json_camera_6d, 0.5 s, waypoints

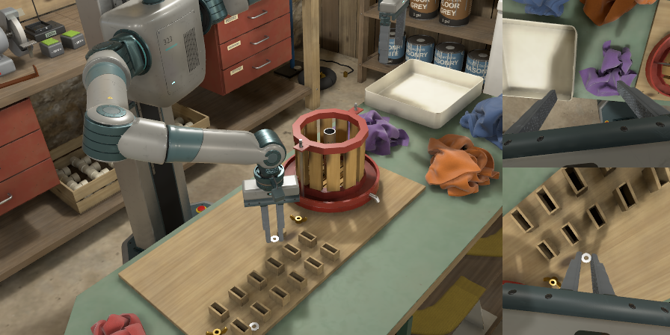R 57 169 1351, 9 81 58, -99 10 0, 19. L 428 -359 1664, 8 81 58, -51 54 -68, 128. Base. Camera 967, -9 -81 -58
{"right": {"position": [0.057, 0.169, 1.351], "rotation": [0.055, 0.578, -0.814, -0.995, 0.102, 0.005], "gripper": 0.019}, "left": {"position": [0.428, -0.359, 1.664], "rotation": [0.858, 0.237, -0.455, -0.506, 0.536, -0.676], "gripper": 0.128}, "base": [0.000, 0.000, 0.000]}

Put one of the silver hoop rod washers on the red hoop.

{"right": {"position": [0.059, 0.075, 1.301], "rotation": [0.129, 0.569, -0.812, -0.988, 0.147, -0.055], "gripper": 0.000}, "left": {"position": [0.428, -0.359, 1.664], "rotation": [0.858, 0.238, -0.455, -0.506, 0.535, -0.676], "gripper": 0.128}, "base": [0.000, 0.000, 0.000]}
